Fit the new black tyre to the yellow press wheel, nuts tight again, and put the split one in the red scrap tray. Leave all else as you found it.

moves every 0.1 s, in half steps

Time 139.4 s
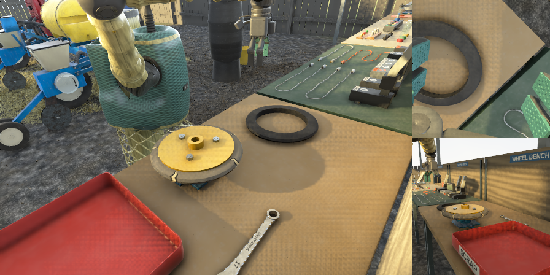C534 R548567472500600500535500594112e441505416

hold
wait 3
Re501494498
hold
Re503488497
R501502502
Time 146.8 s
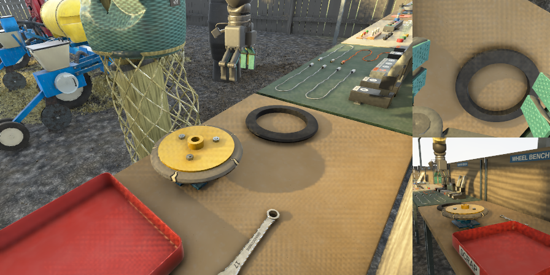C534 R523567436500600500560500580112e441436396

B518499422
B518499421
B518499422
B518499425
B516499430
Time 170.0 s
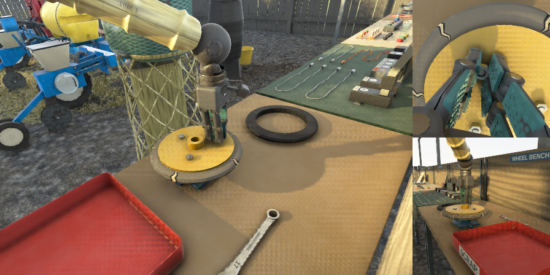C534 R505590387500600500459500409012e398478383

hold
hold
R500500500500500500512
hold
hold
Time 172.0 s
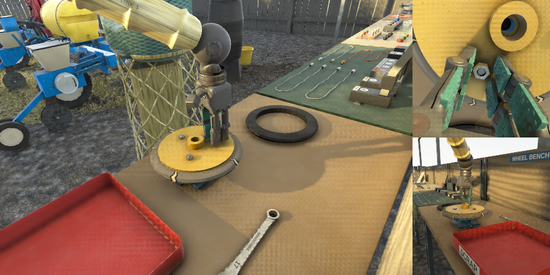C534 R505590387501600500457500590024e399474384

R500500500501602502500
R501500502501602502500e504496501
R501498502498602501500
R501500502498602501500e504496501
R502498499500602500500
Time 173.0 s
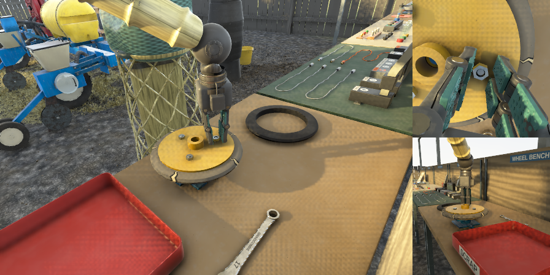C534 R505590387500600500600500509025e402470385

R500498500500602500500e504494501
R501500502500602500500e502492501
R502500499498602501500e507490502
R500500500498596501500
R500498500500560500500
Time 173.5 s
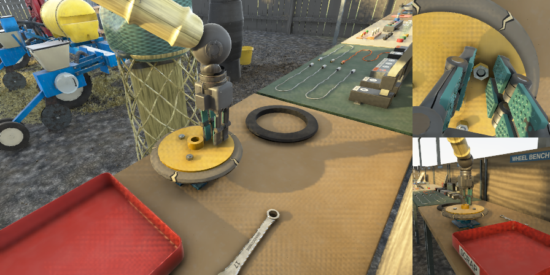C534 R505590387500600500572500431024e404467385

R501498502500522500500
hold
R501500502500500500476
hold
hold
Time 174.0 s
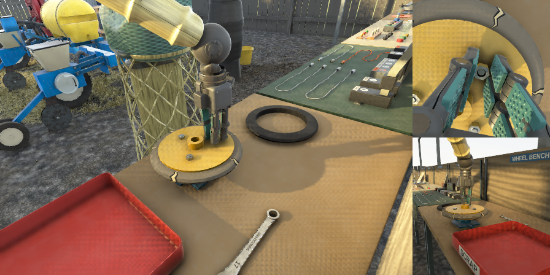C534 R505590387500600500559500419013e404466385

R500500500
R500500500500492500500
R500500500500458500500e495514497
R500500500500420500500
R500500500500400500500e491516497
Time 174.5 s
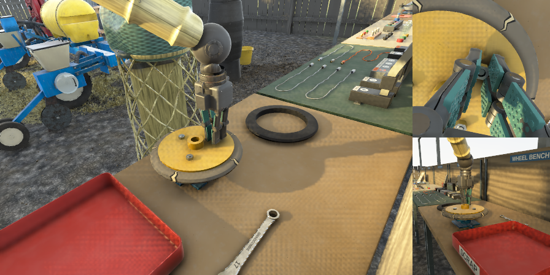C534 R505590387500600500580500440012e403468385

R500500500500396500500
R500500500502398499500e493512498
R500500500500398500500e493512498
R500500500500398500500e493512498
R500500500500398500500e493512498
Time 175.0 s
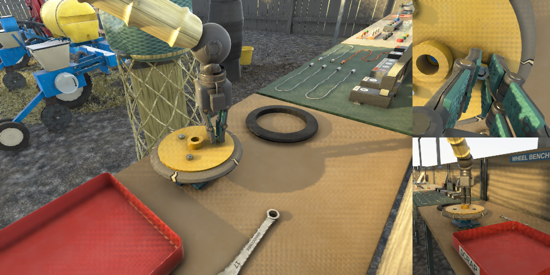C534 R505590387500600500595500532012e401471384

R500500500500396500500
R500500500500396500500e498508499
R500500500500398500500e493512498
R500500500500398500500e493514498
R500500500501398502500
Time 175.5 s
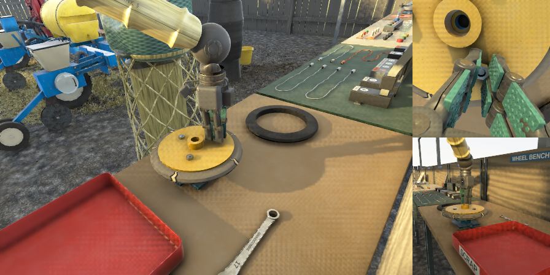C534 R505590387500600500528500596012e400473384

R500500500501398502500e502506499
R502500499500398500500e498510499
R500500500500398500500e498510499
R500500500500398500500e496504499
R500500500501396502500e496504499
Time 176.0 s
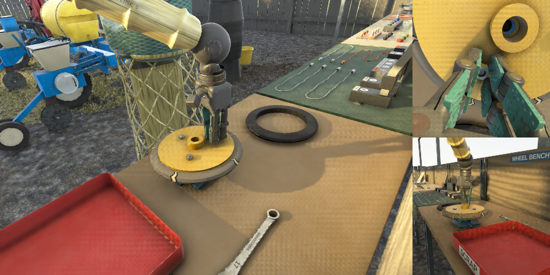C534 R505589387500600500446500584012e399475384

R500500500501396502500e498510499
R500500500500398500500
R500500500500398500500e500502500
R500500500501398502500e502508499
R500500500500398500500
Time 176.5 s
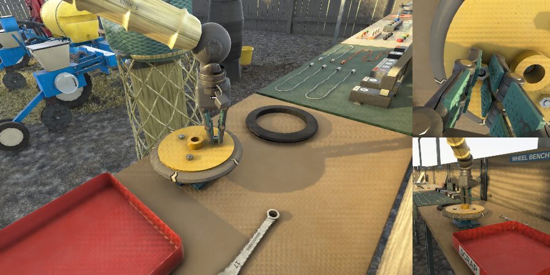C534 R505589387500600500400500494012e398476384

R500500500500398500500e502506499
R500500500501396502500e498510499
R500500500500398500500
R500500500500400500500e500502500
R500500500501428502500
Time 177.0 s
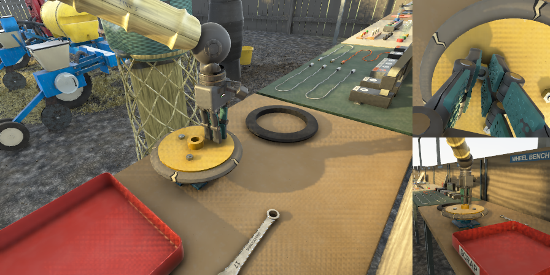C534 R505589387500600500447500415012e397477383

R500500500500468500500
hold
hold
R500500500500500500512
hold
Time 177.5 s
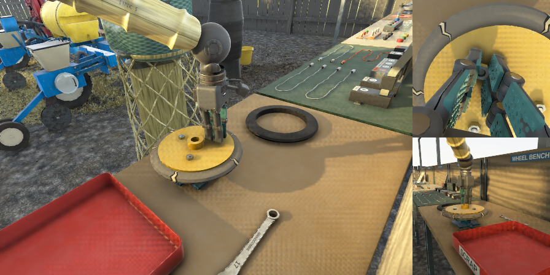C534 R505589387500600500460500409014e397477383

hold
hold
R502500501500514500500
R502500501500552500500e500500500
R501498502500586500500e500500500
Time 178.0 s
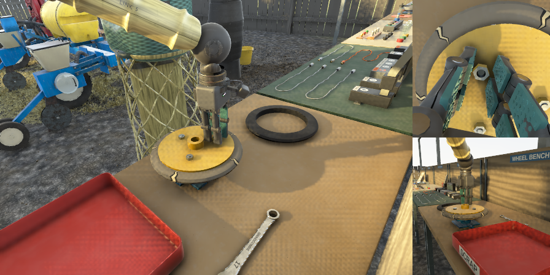C534 R505589387500600500445500417024e398477383

R498498501500600500500e500500500
R500500500500602500500
R500500500500602500500e504496501
R502498501500602500500e504498501
R501498502500602500500e504496501
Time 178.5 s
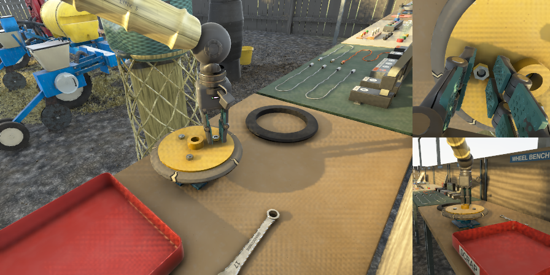C534 R505589387500600500400500496024e398476384

R500500500500602500500e504494501
R500500500500602500500e504496501
R500500500500602500500e504496501
R500498500500602500500e504494501
R500498500500602500500e504494501
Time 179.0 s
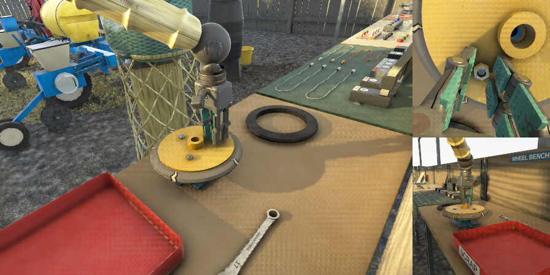C534 R505589387500600500432500573024e399474384

R501500502500604500500e504496501
R501500502500604500500e504496501
R500500500501602502500
R500500500500602500500e509492502
R502500501500602500500e504496501
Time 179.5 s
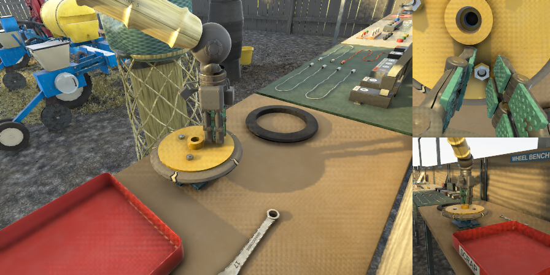C534 R505589387500600500521500598024e400472384

R501498502500602500500e504498501
R500498500500602500500
R500500500500602500500e502492501
R500498500500602500500e502492501
R501500502500604500500e502490501
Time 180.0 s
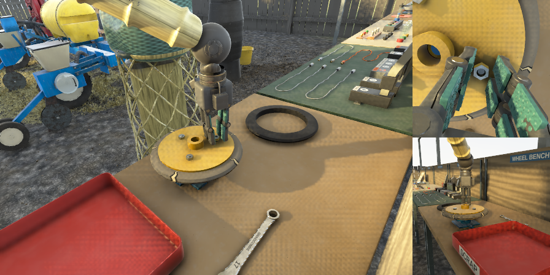C534 R505589387500600500595500530024e401471384

R501500502500602500500e509494502
R501500502501602502500e509494502
R500500500500602500500e507490502
R500500500498602501500e507488502
R500498500500598500500
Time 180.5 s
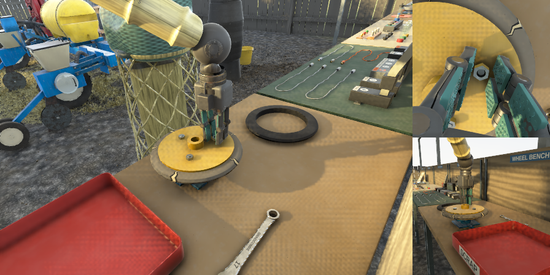C534 R505590388500600500580500439024e403468385

R500498500500564500500
R500498500500526500500e500500500
R501500502
R500500500500500500476
hold
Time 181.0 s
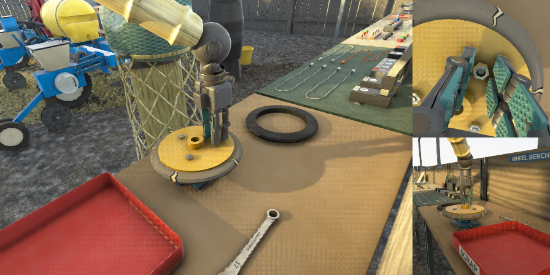C534 R505589387500600500558500419024e403467385

hold
hold
R500500500500494500500
R500500500500460500500
R501500502500420500500e493510498
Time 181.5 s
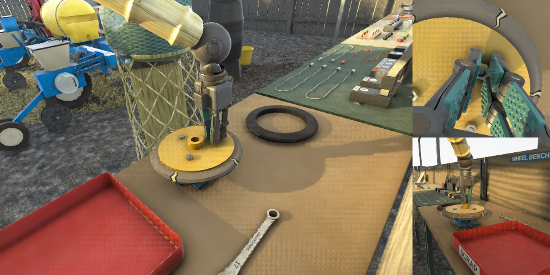C534 R505589387500600500568500427012e404467385

R501500502500400500500
R500500500500396500500e489514497
R500500500500394500500
R500500500502394499500e493512498
R501500502500394500500e495516497
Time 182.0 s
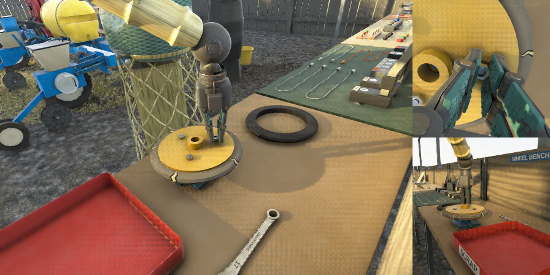C534 R505589387500600500599500514012e402470385

R501500502500396500500
R500500500502396499500e498510499
R501500502500394500500e493512498
R501500502500394500500e493512498
R500500500502394499500e498510499
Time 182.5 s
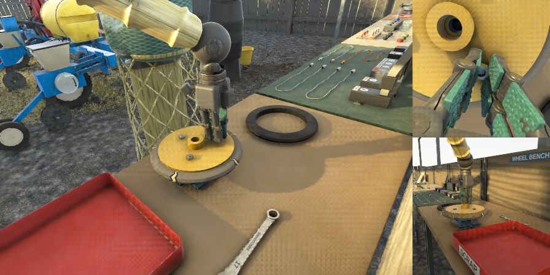C534 R505589387500600500543500590012e400472384

R500500500500394500500e496508499
R500500500500396500500e498512499
R500500500500398500500
R500500500500398500500e496504499
R500500500501400502500e498510499
